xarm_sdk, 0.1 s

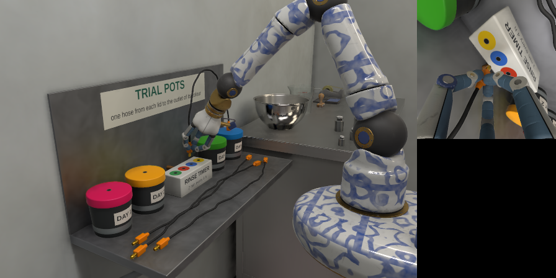R 601 -49 130, 56 -5 -82, -30 92 -26, 5, tips 0 -14 146, 3 1 141, -11 9 145. Base. Camera 1 855 484, 49 -82 -29, -86 -51 -2
arm.set_servo_cartesian([601.3, -49.2, 129.7, -162.2, 30.1, -152.6])
arm.set_gripper_position(29)
arm.move_thumb(0.0, -14.0, 145.8)
arm.move_index(2.6, 1.5, 141.2)
arm.move_middle(-10.7, 9.3, 145.4)
base.move(0.0, 0.0, 0.0)

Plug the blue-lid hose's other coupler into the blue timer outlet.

arm.set_servo_cartesian([601.2, -49.4, 129.4, -162.3, 30.1, -152.8])
arm.set_gripper_position(0)
arm.move_thumb(0.0, -2.9, 140.7)
arm.move_index(1.6, 1.5, 141.1)
arm.move_middle(-1.6, -4.7, 138.3)
base.move(0.1, 0.0, 0.0)
